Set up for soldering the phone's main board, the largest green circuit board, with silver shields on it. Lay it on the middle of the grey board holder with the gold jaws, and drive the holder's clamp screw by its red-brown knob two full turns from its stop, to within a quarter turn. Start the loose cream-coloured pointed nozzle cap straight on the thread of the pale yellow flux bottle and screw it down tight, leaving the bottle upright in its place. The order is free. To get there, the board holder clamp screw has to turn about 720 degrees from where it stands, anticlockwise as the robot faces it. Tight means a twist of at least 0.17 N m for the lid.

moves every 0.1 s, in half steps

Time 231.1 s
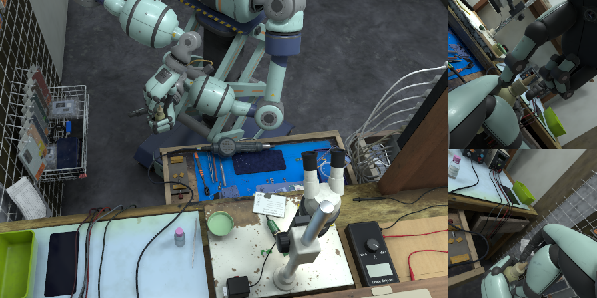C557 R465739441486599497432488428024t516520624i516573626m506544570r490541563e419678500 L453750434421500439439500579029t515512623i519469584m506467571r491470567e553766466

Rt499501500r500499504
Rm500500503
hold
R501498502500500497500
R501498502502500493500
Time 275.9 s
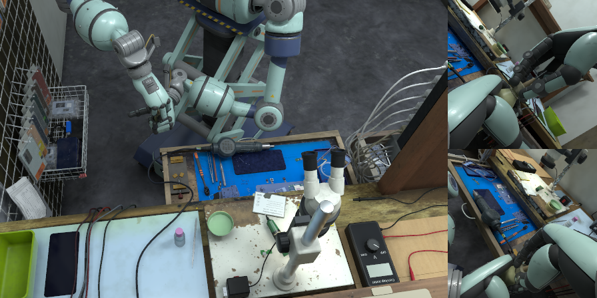C557 R465740440496599510562510422009t512534624i523554625m504564626r490543556e399696515 L453750434421500439439500579032t515512623i519465574m506467571r491470566e552767466

Rt501500499i499500499m501501499
Rt501498500i499502500m501503500
R503498503500500500500t501493501i500509500m501506500r500499503
Rt502492501i500514500m502508500r500499505
Ri500516500m501505500r500499505
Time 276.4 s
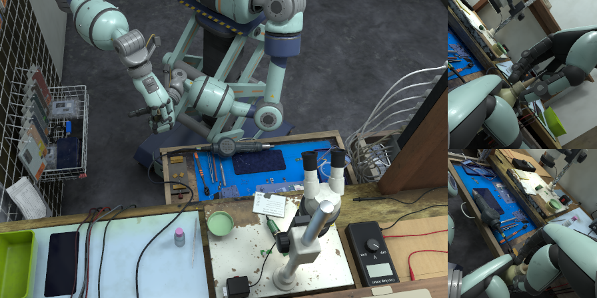C557 R465739440496599510561511422025t514528624i523564624m505571626r490542559e399696515 L453750434421500439439500579032t515512623i519465575m506467571r491470566e552767466

Ri500510501m501501500r500499506
Ri501502501m500497500r500499505
Ri501497501r500499504
Rm500497499r500499503
hold
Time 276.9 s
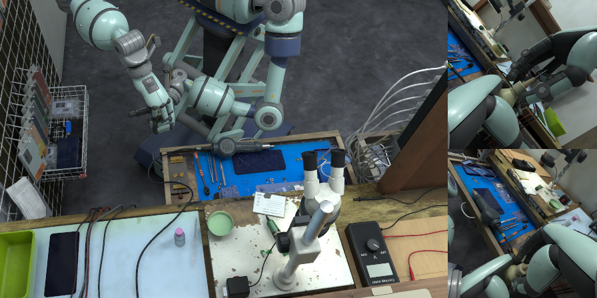C557 R465740440496599510562511422027t515526624i524568626m506568625r490540566e399696515 L453750434421500439439500579032t515512623i519465575m506467571r491470566e552767466

hold
Lt500483501
Lt501474503
Lt502462503
Lt503465501
Lt504462495
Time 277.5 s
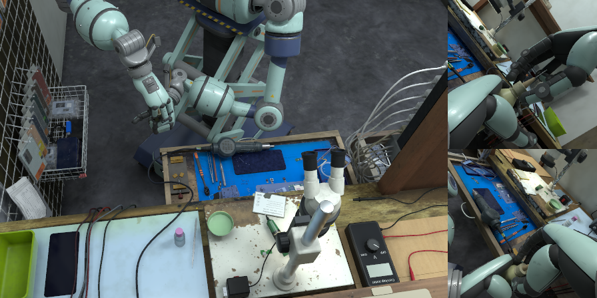C557 R465740440496599510562511422027t515526624i524568626m506568625r490540566e399696515 L453750434421500439439500579000t517477627i519464575m506466571r491470566e552767466

Lt506460486
Lt506461482
Lt505465479
R503500503 Lt504470477
Lt504473478
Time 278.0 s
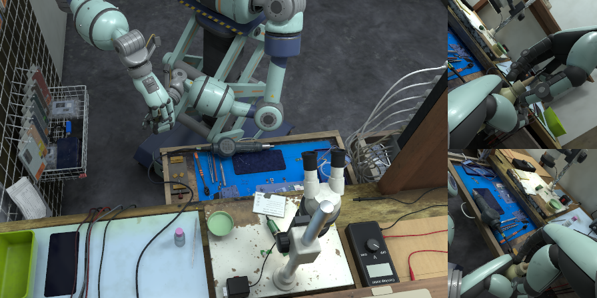C557 R465740440496599510562511422027t515526624i524568626m506568625r490540566e399696515 L453750434421500439439500579000t521442614i520461574m506465571r491470567e552767466

R503498503 Lt505476478
hold
R501496502m501500501 Lt509479481
R502482499500498500500e506492492
R503466495500496500500
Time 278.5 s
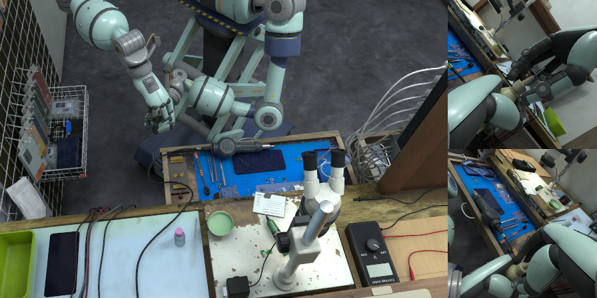C557 R465738440496599510562511422027t515526624i524568626m507569626r490540566e399695515 L453750434421500439439500579000t524439608i521460574m507466571r491470567e552767466

R505452493500496500500 Lt506479482
R504446492500494500500
R502452493
R502464496500496500500
R503480500
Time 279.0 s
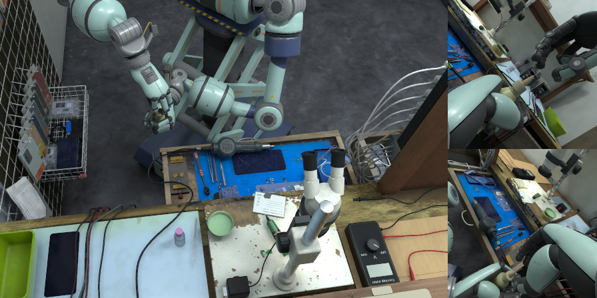C557 R466727438495599510565511425027t515526624i524568626m507568626r490540566e401689513 L453750434421500439439500579000t526438608i521460574m507466571r491470567e552767466

hold
hold
hold
R501498502
Rt500499501i499502501m499499499
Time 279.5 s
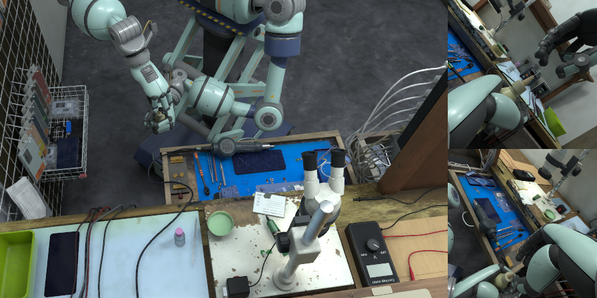C557 R466726438495599510566511425027t515526624i524568626m507568626r490540566e401689513 L453750434421500439439500579000t526438608i521460574m507466571r491470567e552767466

Rt500491502i499511502m499491494
Rt500478502i497525501m498481478
Rt500468499i494531498m500476459
Rt500471497i493527496m501486458
Rm501496475
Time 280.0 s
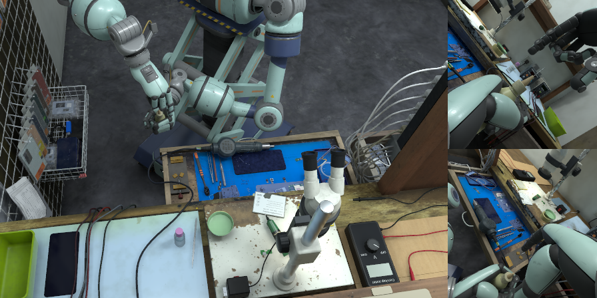C557 R466726437495599510566511425060t514496625i518600625m506543587r490540566e401689513 L453750434421500439439500579000t526438608i521460574m507466571r491470567e552767466

Ri497506498m500499490
Rt501497499m500499496
hold
hold
R503500503500496497500t500508502i500491502
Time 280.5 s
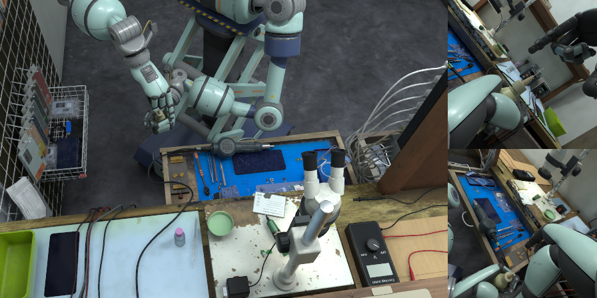C557 R466726437495599510566511425071t515488623i515605623m506543575r490540566e401689513 L453750434421500439439500579000t526438608i521460574m507466571r491470567e552767466

R503502503500494497500t500512502i500487502
R500506503500492500500t500514501i500485501
R501506504500490500500t500512500i500488500
R504506505502490499500t500510500i500489500
R503506503502492499500t500510500i500489500
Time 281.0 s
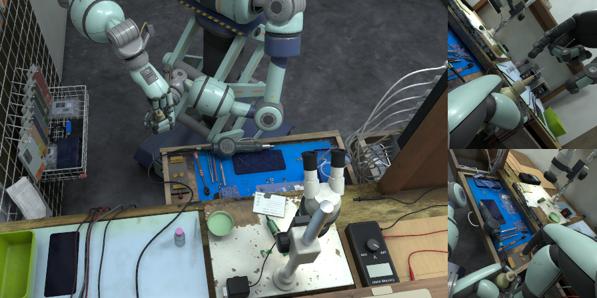C557 R466728438496599510571510431044t515505624i515586625m506543575r490540566e402691513 L453750434421500439439500579000t526438608i521460574m507466571r491470567e552767466

R500508503500492500500t500511500i500489500
R501508504499490498500t500511500i500489500
R501508504499490498500t500510500i500490500
R503508503500492500500t500509500i500495500
R503508503500492500500t500498500i500499500
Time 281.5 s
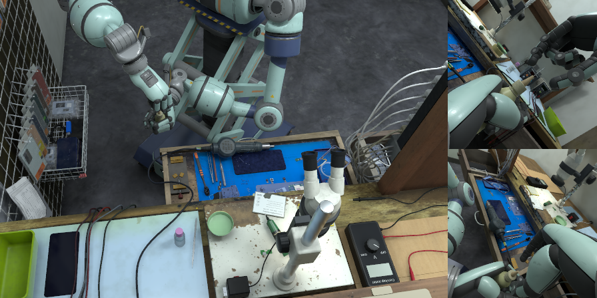C557 R465730438496599510577509437021t515520625i516571625m506543575r490540566e402693512 L453750434421500439439500579000t526438608i521460574m507466571r491470567e552767466

R503508503502492499500t501509498i501488498m500501498r500500499
R500510503502492499500t500501500i500499500m500501500r500500499
R501510504500490500500t500502500i499500500r499500500
R501510504500490500500t500514497i501489497m500500499r500500499
R501510504499492498500t499501500i499501500m500499500r500500501
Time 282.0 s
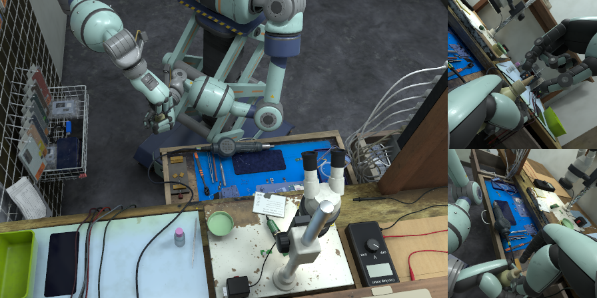C557 R465733438496599510582509443015t515525624i516566625m506544574r490540566e402696512 L453750434421500439439500579000t526438608i521460574m507466571r491470567e552767466

R501510504499492498500
R501510504502490499500m500500501r500500501
R503510503502490499500
R503508503500492500500
R501508504500492500500
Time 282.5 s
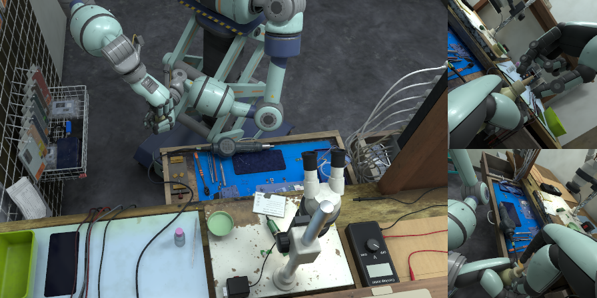C557 R465736438496599510586508450016t514525624i515568625m506543573r490540566e403698512 L453750434421500439439500579000t526438608i521460574m507466571r491470567e552767466

R501508504500490500500
R501510504502490499500e509506492
R501510504502492499500i500501500m500500503e509506492
hold
hold
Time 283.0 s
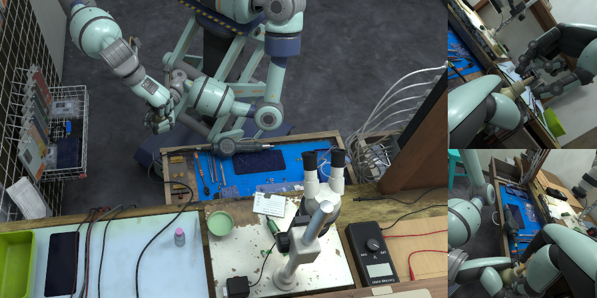C557 R465736438497599510590507457017t514524624i515569625m506543572r490540566e404698511 L453751434421499439439500579000t526438608i521460574m506466571r491470567e552767466

R501508504501500502500m500501504
Rm500501505
R501506504t501501500i500499500m500500504
R501500504503500500500t501503500i500497500m500500503
R501494502506500501500t502517496i502485496m499500500r500500498
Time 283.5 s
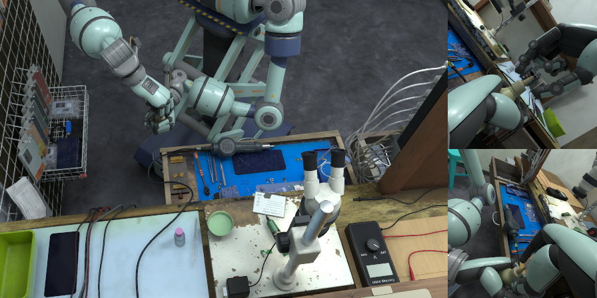C557 R465736438497599510590508457015t515525624i515569625m507543573r490540566e404698511 L453750434421499439439500579000t526438608i521460574m506466571r491470566e552767466

R502496496511500501500t503531489i504471489m500500497r500500497
R504500492513502503500t504534485i506468485r500500497
R503504495508502501500t499487504i499512504m500500502r500500501
R503508500t498483505i498517505m500500503
R502514506t498480504i498519505
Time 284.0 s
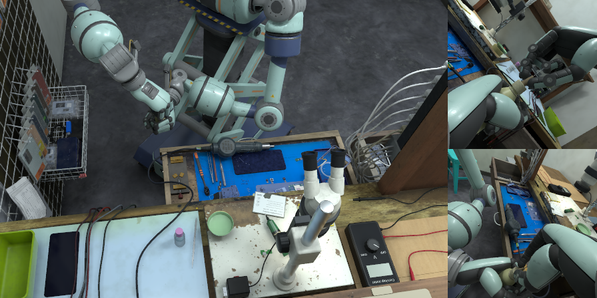C557 R466737437496598518590511457004t516533623i516562624m506543573r490540565e407698508 L453750434421500439439500579000t527438608i521460574m507466571r491470566e552767466

R502516509t499490502i499508502m500501502r500500501
R501512507t500499500i500499500
R502508506t500504499i500496499
hold
R501502504
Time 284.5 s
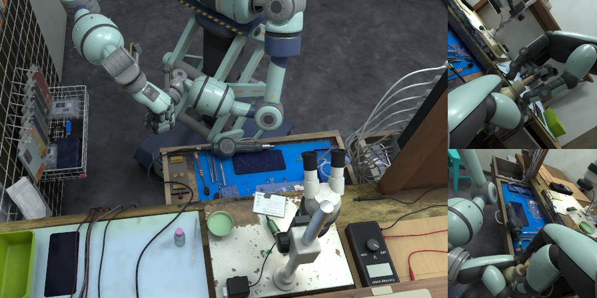C557 R466740438496598518590511457014t515526624i515567625m506544574r490540566e407700508 L453750434421500439439500579000t527438608i521460574m507466571r491470567e552767466

Rm499500501
hold
Ri500499500
Rt500503500i500496500
R503498503m501500500
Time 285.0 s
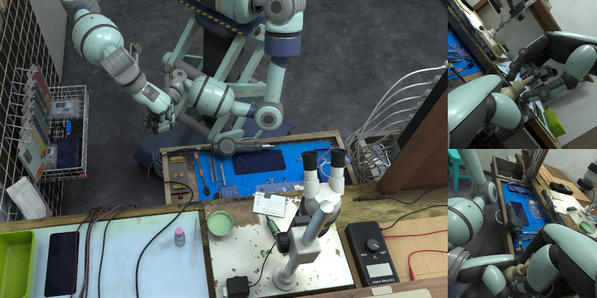C557 R466740438496598518590511457013t515527624i515566625m506544574r490540566e407700508 L453750434421500439439500579000t527438608i521460574m507466571r491470567e552767466

Rt500504500i500495500
Rt500503500i500495500
Rt500503500i500495500
Rt500498500i500495500
Rt501514496i502486495m500500499r500500499
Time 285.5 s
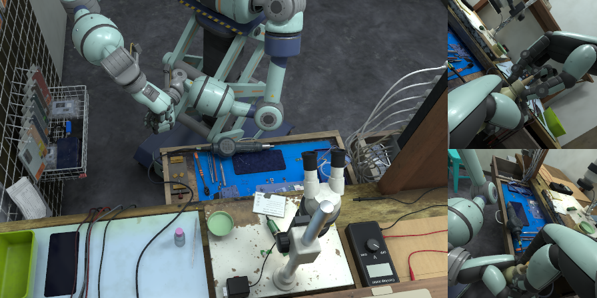C557 R466740438496598518590511457007t515530624i515561626m507544574r490540566e407700508 L453750434421500439439500579000t527438608i521460574m507466571r491470567e552767466

Rt503529489i505472487m500500497r500500497
Rt504530488i506472486
Rt503531487i505472486m500500497r500500497
Rm500500497r500500497
Rm500500497
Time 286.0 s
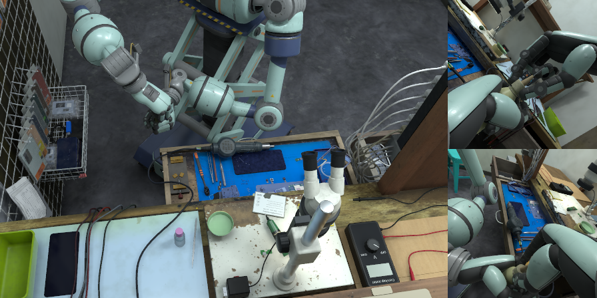C557 R466740438496598518590511457004t516532624i517558625m507544571r490540562e407700508 L453750434421500439439500579000t528438608i521460574m507466571r491470567e552767466

Rm500500497r500500497
hold
Rm500500497r500501497
hold
R503498503498504501500
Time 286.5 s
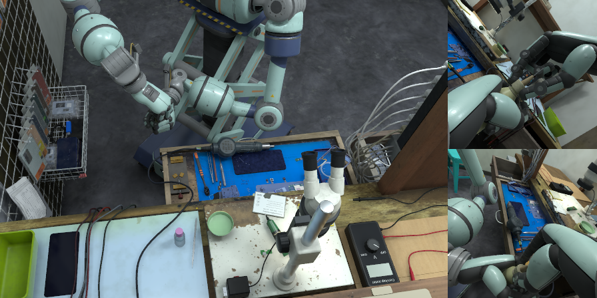C557 R466740438496598518589511457004t516532624i517558625m506545569r490541558e407700508 L453750434421500439439500579000t528438608i521460574m507466571r491470567e552767466

R503498503500512503500m500500497r500501498
R501498502498520504500
R501498502497524505500
R500498503497526505500t504530487m500500497r500501499
R501498502498528504500
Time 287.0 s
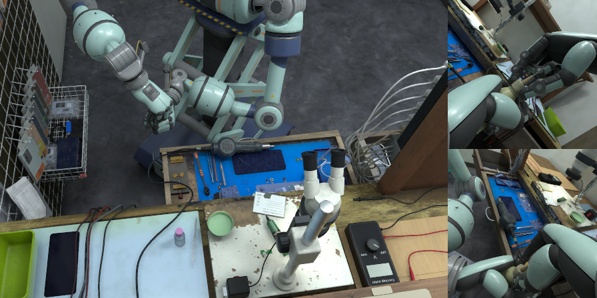C557 R466740438496598518580514442005t514532624i517558625m506545568r490542556e404698510 L453750434421500439439500579000t528437607i521460574m507466571r491470567e552767466

R501498502499526506500
R501498502498524507500
R503498503498522504500t508530487m500500497e497492503
R503498503497520503500
R501498502498516504500
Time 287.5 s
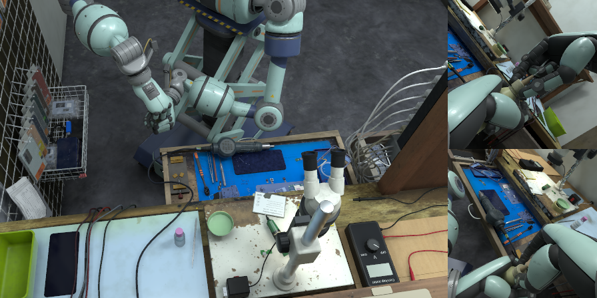C557 R466740438496598518565516426005t512532624i517558625m506546565r490543555e402695512 L453750434421500439439500579000t528437607i521460574m507466571r491470567e552767466

R501498502498514504500
R501498502500514503500t510534484i505470484m500499498
R501498504500514503500t511537481i505467481
R501498504498514504500t512541478i507464478
R500498503498514504500t513541478m500500498
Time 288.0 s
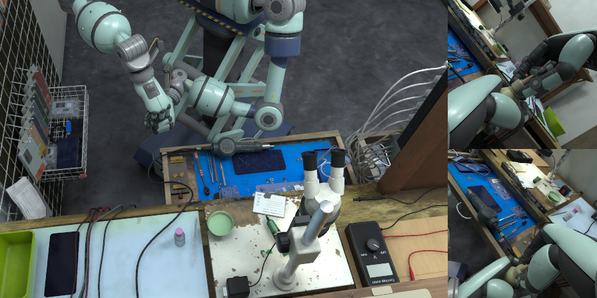C557 R466740438496598518555517418004t511533623i517558625m506545565r490543555e402693512 L453750434420500439439500580000t528437607i521460574m507466571r491470567e552767466

hold
R501498502498504501500t514540478
hold
hold
R500498503498508501500t515540478
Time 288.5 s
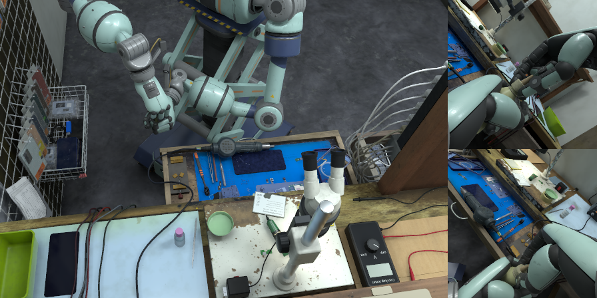C557 R466740438496598518551517416004t510533623i517558625m506546564r490543555e402693512 L453750434420500439439500580000t528437607i521460574m507466571r491470567e552767466

R500498503498516504500
R501498502498520504500
R501498502498518504500t516541478i507465479
R501498502498518504500
R500498503499516506500
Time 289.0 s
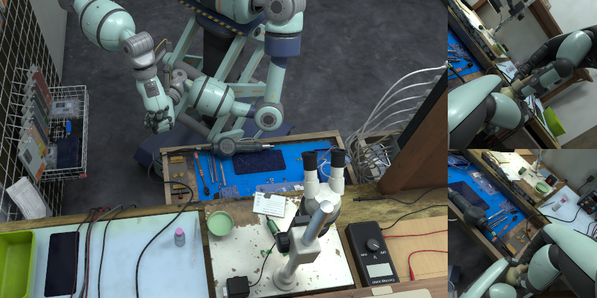C557 R466740438497598518538517409004t510533623i517557625m506546564r490543555e402692512 L453750434420500439439500580000t528437607i521460574m507466571r491470567e552767466

Rt518541477
hold
R501498502498502501500
Rt520541477
hold
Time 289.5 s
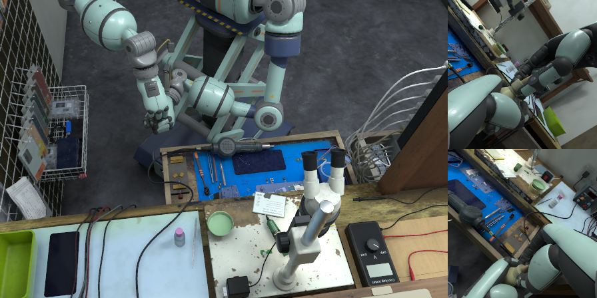C557 R466740438496598518534518408004t509533623i517558625m506546564r490543555e403691512 L453750434420500439439500580000t528437607i521460574m507466571r491470567e552767466

hold
R501498504500508503500e503498497
R503498503498516504500
R503498503498520504500
R503498503500520503500
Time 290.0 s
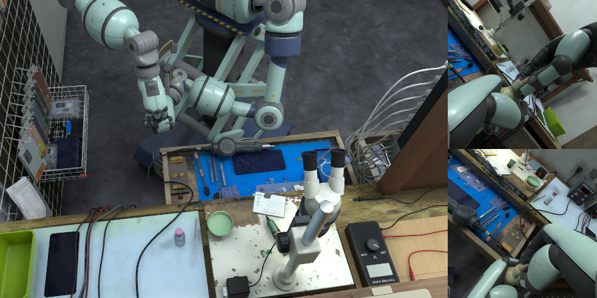C557 R466740438496598517526518405004t512532624i517558625m506545563r490543555e403689511 L453750434420500439439500580000t528437607i521460574m507466570r491470566e553767466

R501498502498518504500
R501498502498516504500
hold
hold
hold
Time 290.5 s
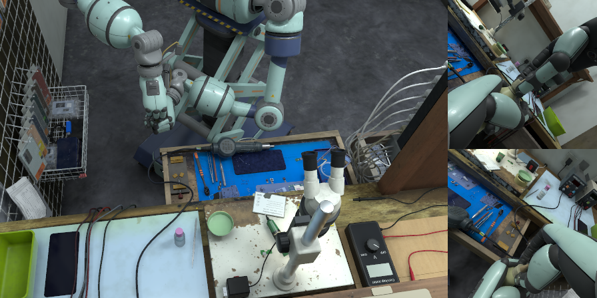C557 R466740438496598517516517403004t512532624i517558625m506545563r490543555e404688510 L453750434420500440440500580000t529437607i521460574m507466570r491470566e553767466

R500498503501520504500
R500498503499540508500
R503498503498546510500e523484481
R501498502498542510500
R500496503498528507500
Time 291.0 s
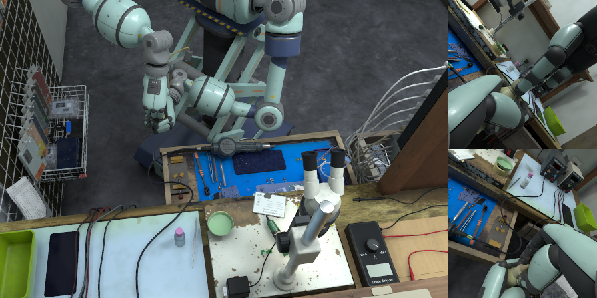C557 R466740438497598517488517402003t508533623i518557625m506546563r490543555e408685507 L453750434420500440440500580000t529437607i521460574m507466570r491470566e552767466

hold
hold
hold
R500498503t517532486i504472485
Rt507512497i501490496
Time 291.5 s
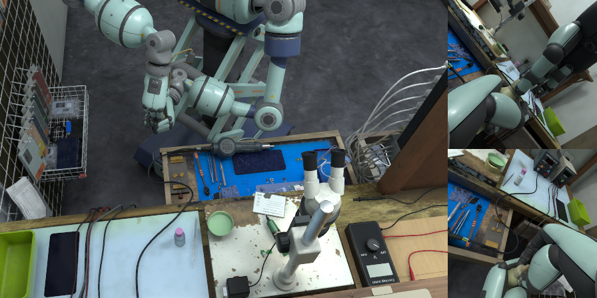C557 R466740438497599517483516403003t507533623i518557625m506546563r490543555e408684507 L453750434420500440440500580000t529437607i521460574m507466570r491470566e552767466

Rt501500500i500501500
Rt502499500
Rt502499500i499501500
Rt502499500i499501500
Rt502497500i500502500
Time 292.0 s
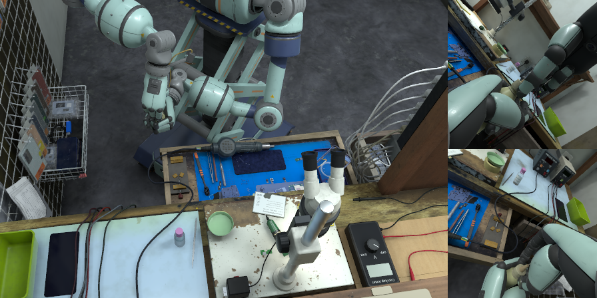C557 R466740438496598517482516403006t506532623i518560625m506546563r490543555e408684507 L453750434421500439439500579000t529437607i520460574m507466571r491470567e552767466

Rt504492501i499507500m500499503r500499503
Rt506490501i498512500m500499505r500498506
Rt506492501i498512500m500498509r500497507
Ri498506500m500499508r500498506
Rr500500505
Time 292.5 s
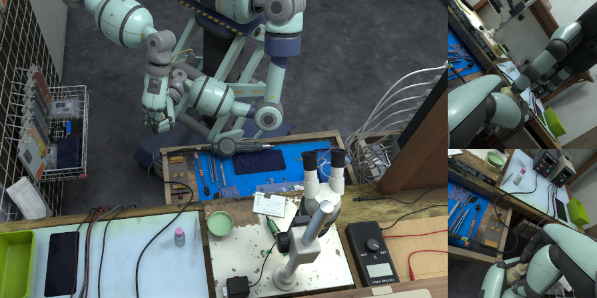C557 R466740438496598517482516403021t513522624i516573625m506543571r490540562e408684507 L453750434421500439439500579000t529437607i520460574m507466571r491470567e552767466

Rt501500500m500500503
hold
Rr500500501
R501498502
R501496502
R503492500
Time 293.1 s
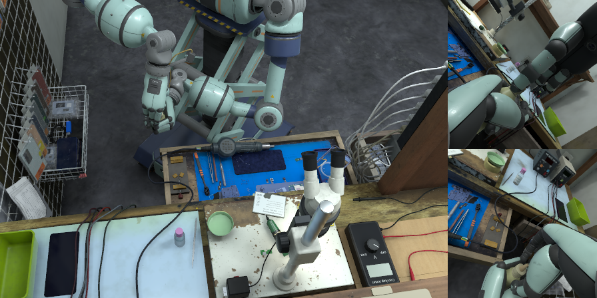C557 R466740438496598517482516403021t514522624i515573625m506543574r490540566e408684507 L453750434421500439439500579000t529437607i520460574m507466571r491470567e552767466

R503488500
R503484500
R503482500
hold
R501494502
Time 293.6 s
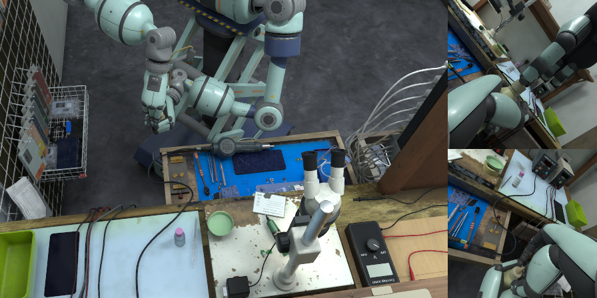C557 R466737437496598517482516403021t514522624i515573625m506543574r490540566e409683507 L453750434421500439439500579000t529437607i520460574m507466571r491470567e552767466

hold
hold
R503484500
R503468497
R503454495
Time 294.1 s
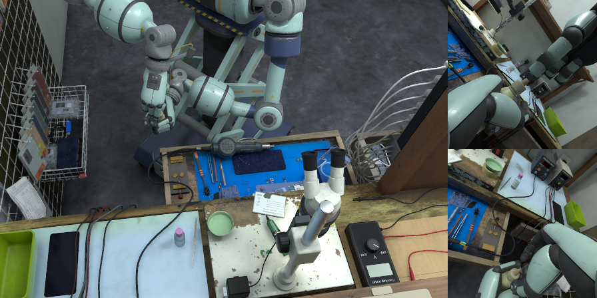C557 R466734437496598517482516403021t514522624i515573625m506543574r490540566e409681506 L453750434421500439439500579000t529437607i520460574m507466571r491470567e552767466

R504448492
R505454493
R503466497
R502482499
R501494502
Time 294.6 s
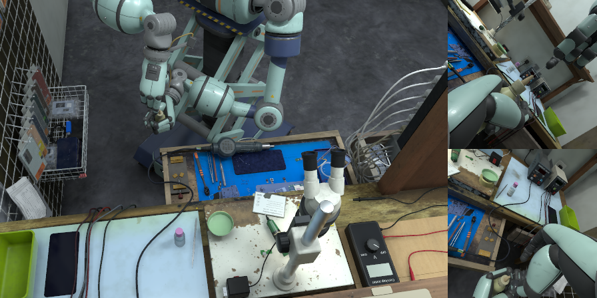C557 R466724435496598517483516403021t514522624i515573625m506543574r490540566e411676506 L453750434421500439439500579000t529437607i520460574m507466571r491470567e552767466

hold
hold
Lt503500502
Lt503528514
Lt503530514
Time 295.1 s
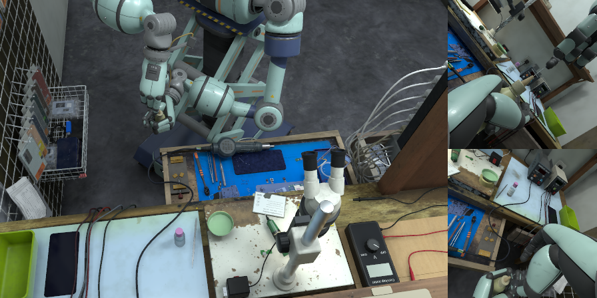C557 R466724435496598517483516403021t514522624i515573625m506543574r490540566e411676506 L453750434421500439439500579000t531444613i520462575m507466571r491470567e552767466

Lt501538512
Lt498543506
Lt497539502
Lt498528499
Lt499516498
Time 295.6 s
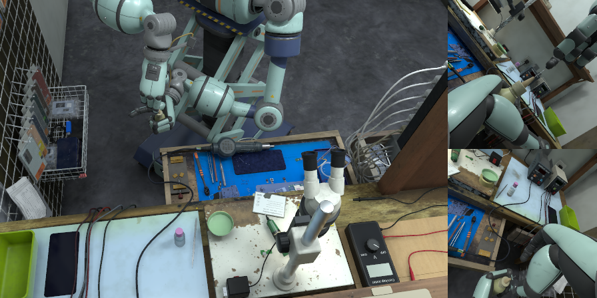C557 R466724435496598517483516403021t514522624i515573625m506543574r490540566e411676506 L453750434421500439439500579022t530502624i519464575m506466571r491470566e552767466

Lt499509499
Lt499506499
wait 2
R501496502
R501488502e503494497 L501488502e493486498
R503472503e503478497 L501470502e493468498
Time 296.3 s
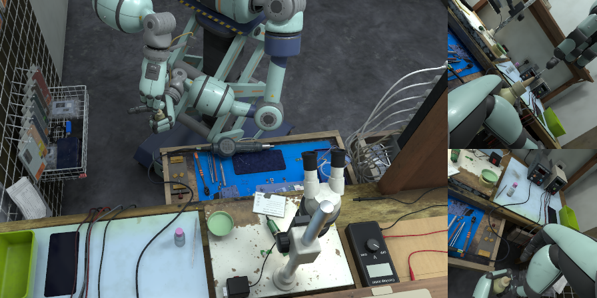C557 R466722435496598517482516403021t514522624i515573625m506543574r490540566e411675506 L453749434421500439439500579032t529512623i519464575m506466571r491470566e552767466

R503456503500500500500e502466496 L501456502e493454498
R503452503e502464496 L503454503e493452498
R503458503e500468497 L503460503e493456498
R503474503e500482497 L501472502e492468496
R501490502
